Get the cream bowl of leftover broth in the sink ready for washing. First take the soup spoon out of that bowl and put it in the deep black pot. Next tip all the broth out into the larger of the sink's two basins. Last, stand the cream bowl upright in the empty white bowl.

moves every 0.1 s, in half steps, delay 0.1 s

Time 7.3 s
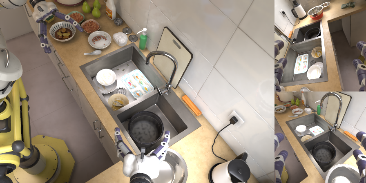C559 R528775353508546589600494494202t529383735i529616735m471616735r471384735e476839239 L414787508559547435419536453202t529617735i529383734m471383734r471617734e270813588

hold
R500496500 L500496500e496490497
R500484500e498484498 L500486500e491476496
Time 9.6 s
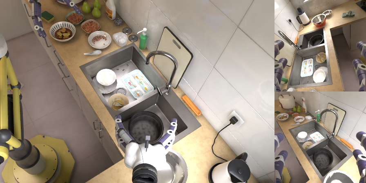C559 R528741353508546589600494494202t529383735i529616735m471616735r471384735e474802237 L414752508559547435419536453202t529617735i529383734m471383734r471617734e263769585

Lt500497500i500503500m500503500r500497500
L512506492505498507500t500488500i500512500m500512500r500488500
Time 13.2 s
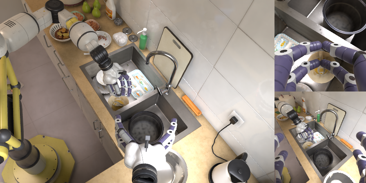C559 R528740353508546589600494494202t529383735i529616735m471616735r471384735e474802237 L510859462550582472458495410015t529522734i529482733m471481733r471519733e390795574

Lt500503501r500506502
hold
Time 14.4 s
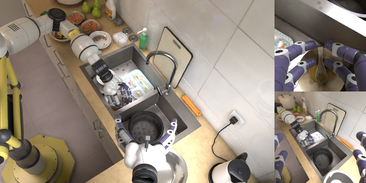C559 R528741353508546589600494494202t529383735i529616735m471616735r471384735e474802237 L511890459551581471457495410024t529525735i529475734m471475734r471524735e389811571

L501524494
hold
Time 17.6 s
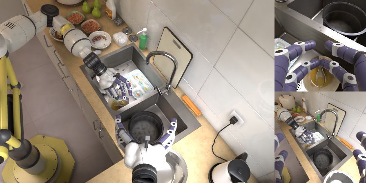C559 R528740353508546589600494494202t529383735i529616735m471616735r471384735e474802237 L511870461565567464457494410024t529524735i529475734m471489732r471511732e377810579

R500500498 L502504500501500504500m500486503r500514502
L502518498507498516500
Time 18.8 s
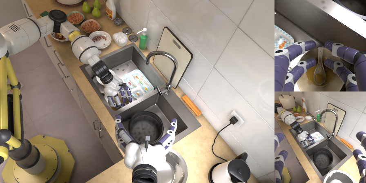C559 R528740353508546589600494494202t529383735i529616735m471616735r471384735e474802237 L512892459551582473462493408024t529525735i529475734m471475735r471525734e391813569

L500524498
L500512498
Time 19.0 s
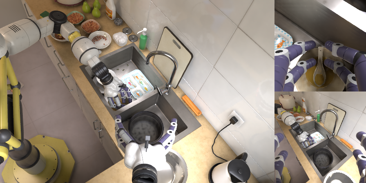C559 R528740353508546589600494494202t529383735i529616735m471616735r471384735e474802237 L511894459551582473462493408024t529525735i529475734m471475735r471525734e391814569

hold
hold
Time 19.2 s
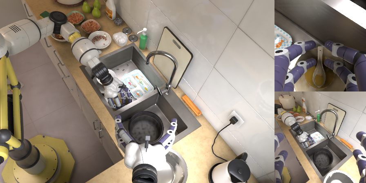C559 R528740353508546589600494494202t529383735i529616735m471616735r471384735e474802237 L512895458551582474463493408024t529525735i529475734m471476735r471525734e391815568

hold
Lm500501500r500489498
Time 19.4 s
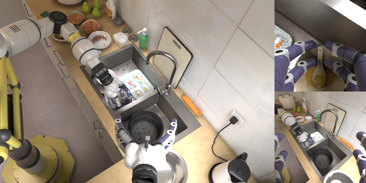C559 R528740353508546589600494494202t529383735i529616735m471616735r471384735e474802237 L512895458551582474463494407024t529525735i529475734m471476735r471525734e391815569

Lm500511498
Lr500489498
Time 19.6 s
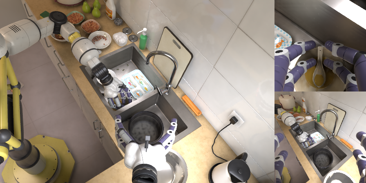C559 R528740353508546589600494494202t529383735i529616735m471616735r471384735e474802237 L512895458551582474463494407024t529525735i529475734m471478734r471517733e391815569

Lr500490498
Lr500489497
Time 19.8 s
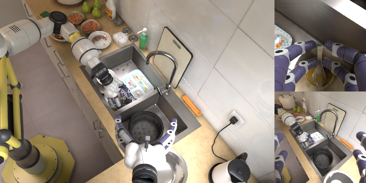C559 R528740353508546589600494494202t529383735i529616735m471616735r471384735e474802237 L512895458551582474463494408024t529525735i529475734m471480735r471517734e391815569

Lr500488496
Lr500486495
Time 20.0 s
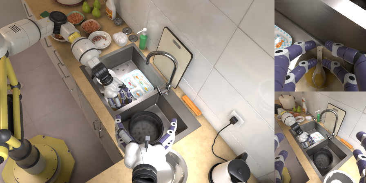C559 R528740353508546589600494494202t529383735i529616735m471616735r471384735e474802237 L512895458551582473463493408024t529525735i529475734m471480735r471516734e391815569

Lr500485494
hold
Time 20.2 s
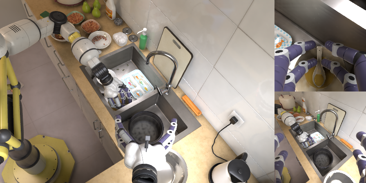C559 R528740353508546589600494494202t529383735i529616735m471616735r471384735e474802237 L512895458551582474463493408024t529525735i529475734m471479735r471514733e391815569

Lr500485493
hold
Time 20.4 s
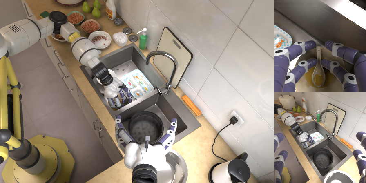C559 R528740353508546589600494494202t529383735i529616735m471616735r471384735e474802237 L512895458551582474463493407024t529525735i529475734m471478735r471514733e391815569

hold
L499486504e501486504
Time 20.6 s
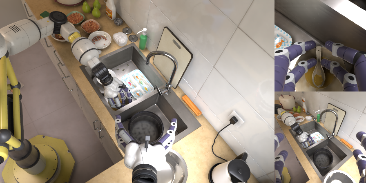C559 R528740353508546589600494494202t529383735i529616735m471616735r471384735e474802237 L512895458551582474463493407024t529525735i529475734m471478735r471513733e391815569

L499466506500500498500e498476510
L499442506497500493500
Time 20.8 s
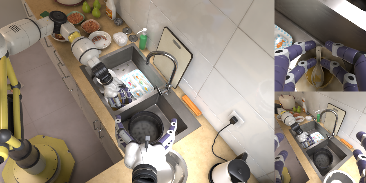C559 R528741353508546589600494494202t529383735i529616735m471616735r471384735e474802237 L512893459552582474463494407024t529525735i529475734m471477736r471512732e391814569

L497426506494500489500
L498404510485500475500
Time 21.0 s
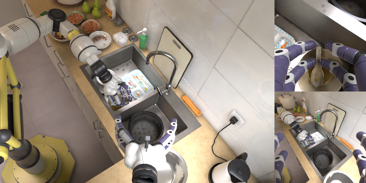C559 R528740353508546589600494494202t529383735i529616735m471616735r471384735e474802237 L511886459554580473463494407024t529525735i529475734m471476736r471512732e390812571

L501386516477498463500
L510384533475494473500e428488543
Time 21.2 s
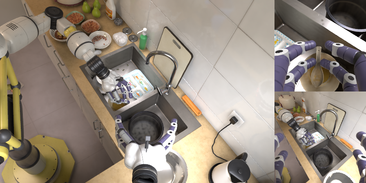C559 R528741353508545589600494494202t529383735i529616735m471616735r471384735e474802237 L512875460562572469463492408024t529525735i529475734m471476736r471512732e384811574

R500500500500500500500 L526386546477488493500e464462530
R502502498 L552392535483482515500e529442498
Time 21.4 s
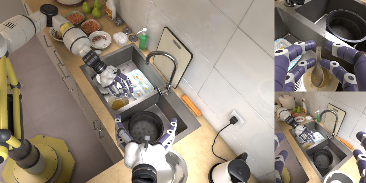C559 R528740353508545589600494494202t529383735i529616735m471616735r471384735e474802237 L513862464569563465465487407024t529525735i529475734m471476736r471512732e376810579

L565404511490474531500e586432466
L567432468497472534500
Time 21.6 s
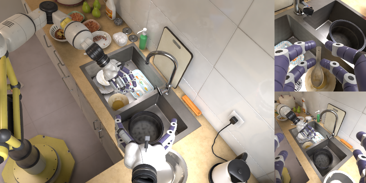C559 R528740353508545589600494494202t529383735i529616735m471616735r471384735e474802237 L521849467565568467476477406024t529525735i529475735m471476736r471511732e383801578

L563464437506474530500
L560484422511474527500
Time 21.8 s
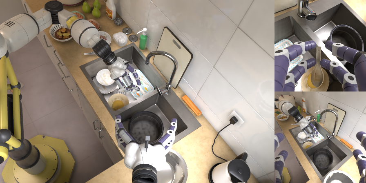C559 R528741353508546589600494494202t529383735i529616735m471616735r471384735e474802237 L526845464560574471485475404024t529525735i529475735m471476736r471511732e389798574

R500500498 L555492419514474523500e631450385
L550496414517474520500e620438379
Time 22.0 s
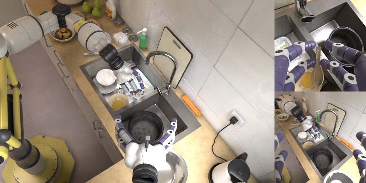C559 R528741353508546589600494494202t529383735i529616735m471616735r471384735e474802237 L533844454553582481499478402024t529525735i529475735m471476736r471511732e410791557

L550500410517474516500e612446367
L548510410516476513500e598462362
